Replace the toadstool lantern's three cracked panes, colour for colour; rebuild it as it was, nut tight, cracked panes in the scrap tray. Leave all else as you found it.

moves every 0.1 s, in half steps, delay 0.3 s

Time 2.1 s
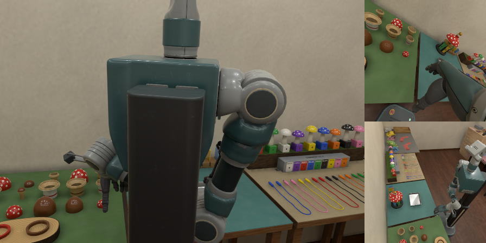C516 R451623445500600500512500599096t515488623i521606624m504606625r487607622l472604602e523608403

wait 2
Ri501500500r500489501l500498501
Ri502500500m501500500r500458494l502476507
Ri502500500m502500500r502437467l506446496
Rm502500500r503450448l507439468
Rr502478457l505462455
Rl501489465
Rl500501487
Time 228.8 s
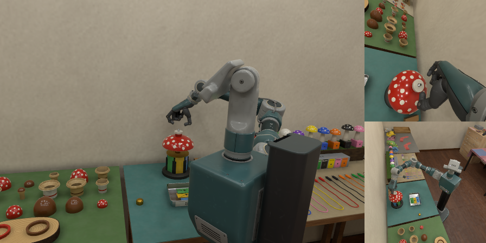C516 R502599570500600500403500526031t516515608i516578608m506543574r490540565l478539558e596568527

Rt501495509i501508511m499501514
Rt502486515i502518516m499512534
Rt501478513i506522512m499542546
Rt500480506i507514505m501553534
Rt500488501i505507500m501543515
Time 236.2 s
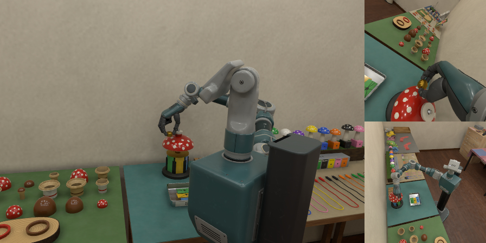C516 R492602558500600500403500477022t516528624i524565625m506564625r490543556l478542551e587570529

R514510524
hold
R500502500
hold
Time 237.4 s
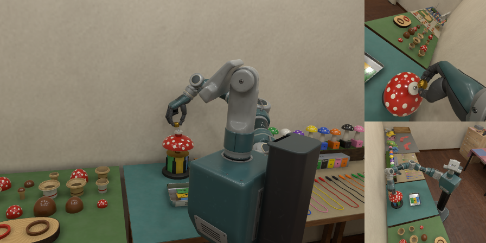C516 R499596571500600500403500474022t516528624i524565625m506564625r490543556l478542551e582568530

R500520496
R498514496
hold
Rt500519495i499490497
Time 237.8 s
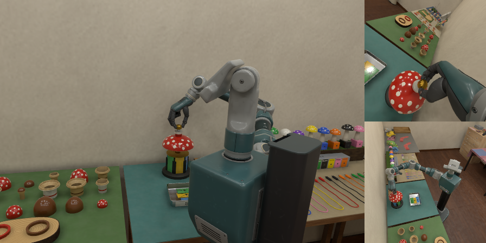C516 R501599569500600500403500474022t516528624i524565625m506564625r490543556l478542551e586569530

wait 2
R501500497
R501504497
R501506497
R499508498500502500500
R499508498500510500500
R499506498500520500500
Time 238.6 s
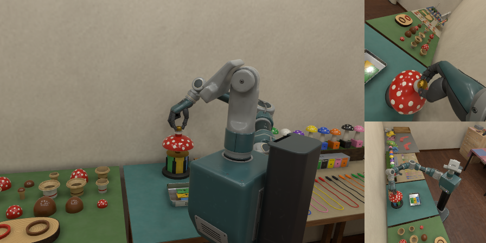C516 R501601570500600500403500474022t516527624i524564625m506564625r490543556l478542551e586570530

R499506498500534500500
R499506498500544500500e533498491
R498506496500546500500t503520494
R498504496500546500500
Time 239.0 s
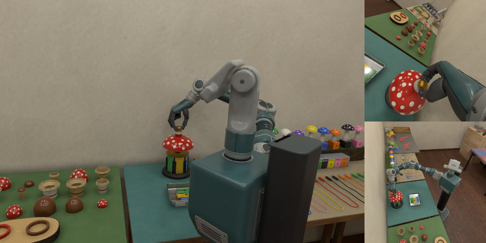C516 R501601569500600500401500483021t514527624i524563625m506563625r490543556l478542551e588571530

R499504498500564500500
R498504496500586500500e529484486
R498504496500600500500
R498502496500602500500
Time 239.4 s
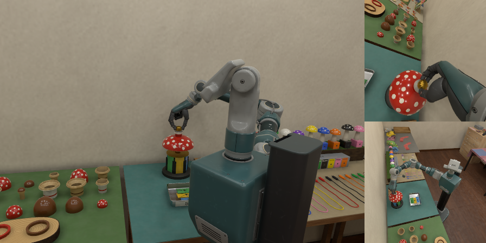C516 R501601569500600500401500515021t514527624i524563625m506563625r490543556l478542551e594570528

R497502497500606500500e475464497
R497502497500610500500t505520494
R498502496500616500500
R498502496499618498500e413452503
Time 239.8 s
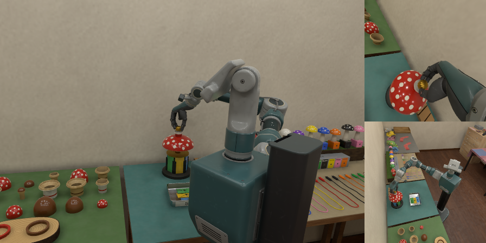C516 R501601570500600500432500574021t514527624i524563625m506564625r490543556l478542551e597566526

R498500496499620498500
R499500498501618497500e392464499
R499502498502618499500
R499502498501618497500t506520494e390494495
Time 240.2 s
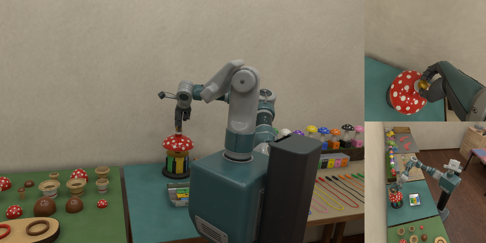C516 R502601570500600499505501600021t514527624i524563625m506564625r490543556l478542551e585557526

R499502498499606498500
R498502496499576498500
R499502498500542500500t504511497i499495498m500495498
R499502498502518499500t500501500i500499500m500499500
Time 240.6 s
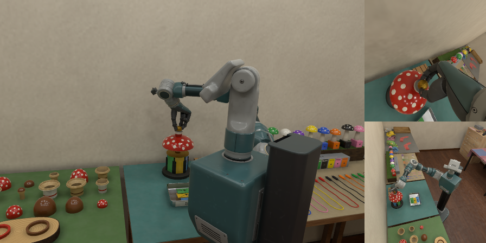C516 R502601569500600500576500565021t514527624i524563625m506564625r490543556l478542551e564552525

Rt500499500i500501500m500501500
R499502498500502500500t500498500i500501500m500501500
Rt500498500i500502500m500502500
R500498496t500498500i500502500m500502500
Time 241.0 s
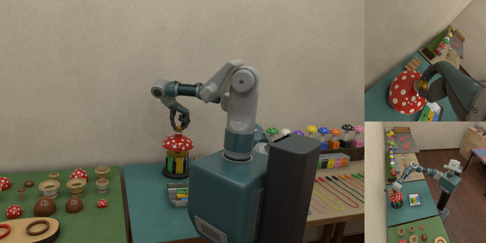C516 R502601569500600500590500543023t514526624i525564625m506565625r490543556l478542551e554553525

Rt500494500i500508500m500507500r500498502l500499501
Rt501495500i499507500m500507500r500498506l500500503
Rt501497500m500505500l500499504
Rm500501500l501497504
